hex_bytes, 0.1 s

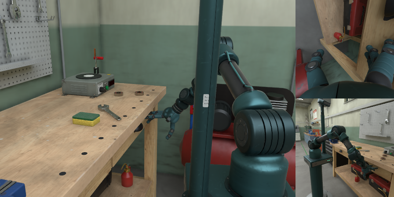R 65 569 1373, -60 78 17, -75 -62 22, 119, tips 0 -70 144, 35 99 132, 12 67 147, -12 67 147, -35 99 132. Camera 562, 0 28 96, 100 -1 0

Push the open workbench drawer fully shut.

7F978B7998008008000E78008008008008167EF8008008008008008008008117E5
